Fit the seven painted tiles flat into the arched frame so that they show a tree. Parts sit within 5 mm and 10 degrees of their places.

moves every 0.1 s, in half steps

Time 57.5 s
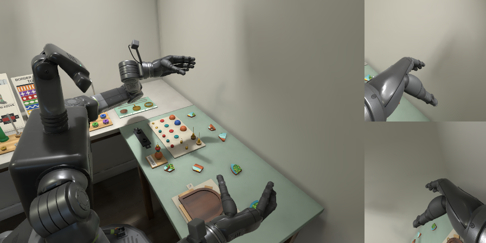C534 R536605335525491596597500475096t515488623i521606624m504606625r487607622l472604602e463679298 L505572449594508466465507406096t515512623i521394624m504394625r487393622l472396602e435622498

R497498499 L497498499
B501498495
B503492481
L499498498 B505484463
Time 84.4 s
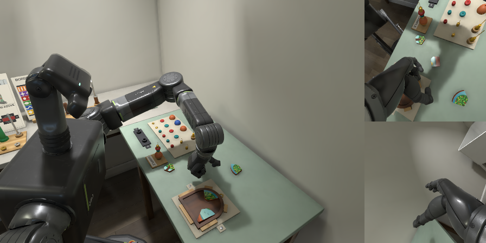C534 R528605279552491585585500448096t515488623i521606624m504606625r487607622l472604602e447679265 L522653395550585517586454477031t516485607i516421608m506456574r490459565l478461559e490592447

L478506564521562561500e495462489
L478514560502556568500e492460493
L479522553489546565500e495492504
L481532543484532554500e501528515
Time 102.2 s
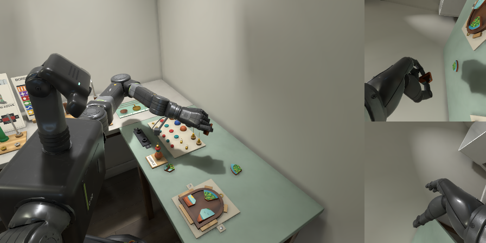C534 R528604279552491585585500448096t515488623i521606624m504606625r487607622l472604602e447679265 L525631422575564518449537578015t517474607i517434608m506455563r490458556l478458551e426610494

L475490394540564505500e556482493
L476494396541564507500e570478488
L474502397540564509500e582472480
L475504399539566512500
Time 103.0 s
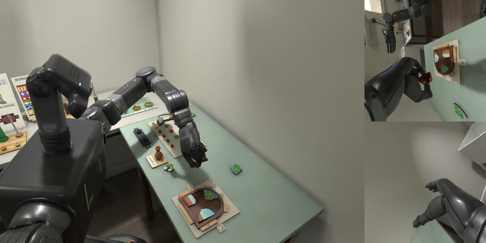C534 R528605279552491585585500448096t515488623i521606624m504606625r487607622l472604602e448679265 L516633383561579491530488595015t517474607i517434608m506455563r490458556l478458551e461598481

L483526415532562547500
L483532419532560551500
L485540423528556553500
L485552427526552554500e594518365
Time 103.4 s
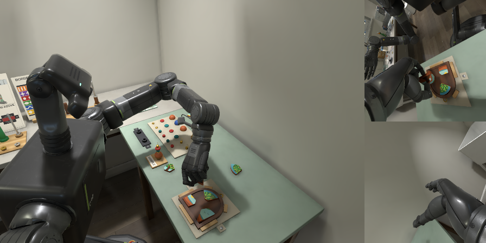C534 R528605279552491585585500448096t515488623i521606624m504606625r487607622l472604602e448679265 L512641367526596492568488572015t517474607i517434608m506455563r490458556l478458551e484597459

L487568437522544549500e576532372
L489578445517536540500
L491582462512522525500
L492574479506508513500
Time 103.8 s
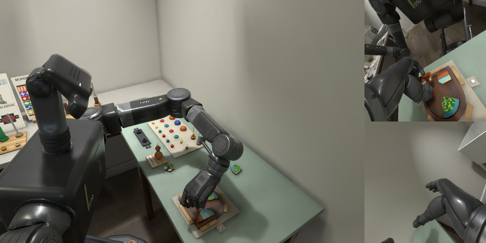C534 R528605279552491585585500448096t515488623i521606624m504606625r487607622l472604602e447679265 L509657357501600500584499555015t517474607i517434608m506455563r490458556l478458551e496605437

L495554494
L497536499500500500500t498497498r500499500
L498516501e502504495
Le501496497
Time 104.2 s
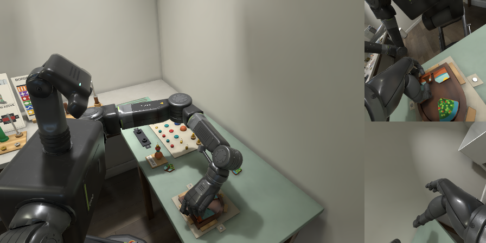C534 R528605279552491585585500448096t515488623i521606624m504606625r487607622l472604602e447679265 L508663357500600500584500554015t516474607i517434608m506455563r490457556l478458551e497609435

L498498501
hold
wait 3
L500498504
hold
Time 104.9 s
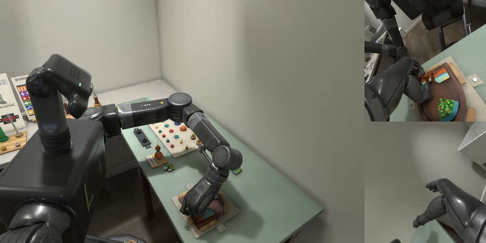C534 R528605279552491585585500448096t515488623i521606624m504606625r487607622l472604602e447679265 L509663357500600500584500555015t516474607i517434608m506455563r490457556l478458551e497609435

hold
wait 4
L497500504500496500500
L497500504500494500500
L497504504500494500500
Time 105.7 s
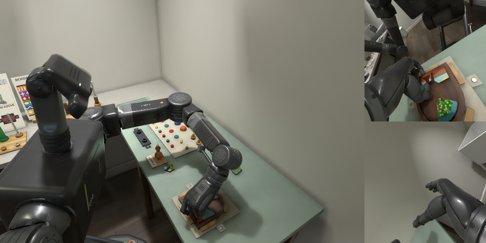C534 R528605279552491585585500448096t515488623i521606624m504606625r487607622l472604602e447679265 L509664357500600500583500556015t516474607i517434608m506455563r490457556l478458551e496609436

L497506504
L500508504
L503506505
L503506505
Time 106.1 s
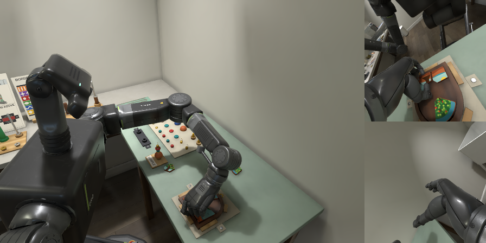C534 R528605279552491585585500448096t515488623i521606624m504606625r487607622l472604602e447679265 L509665358500600500582500557015t516474607i517434608m506455563r490457556l478458551e496610436

L499506503
L496504502
L495502498
hold
